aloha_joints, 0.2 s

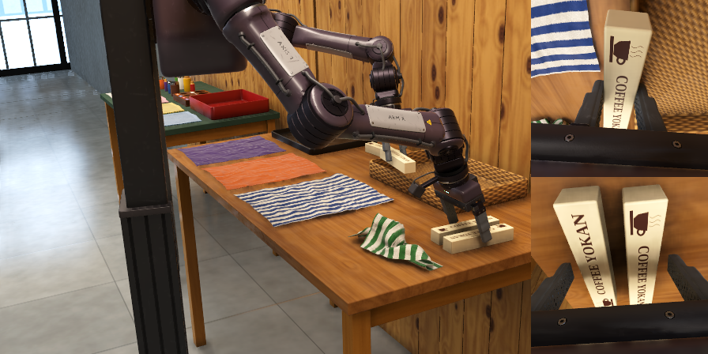R joints 29 27 -41 67 -43 -44 65, 580 -190 34, 33 7 -94, -20 98 0, 104. L joints 53 34 -66 67 -68 -10 24, 541 155 106, 3 -34 -94, 100 7 1, 32. Torso joints 879. Base. Camera -30 -1403 588, 13 94 -30, 99 -16 -6
[0.928, 0.600, -1.160, 1.170, -1.193, -0.170, 0.422, 0.29, 0.508, 0.465, -0.708, 1.161, -0.751, -0.775, 1.128, 0.94, 0.879, 0.000, 0.000, 0.000]

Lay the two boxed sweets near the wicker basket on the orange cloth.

[0.928, 0.601, -1.159, 1.172, -1.194, -0.170, 0.423, 0.26, 0.510, 0.454, -0.724, 1.128, -0.717, -0.756, 1.104, 0.94, 0.879, 0.000, 0.000, 0.000]
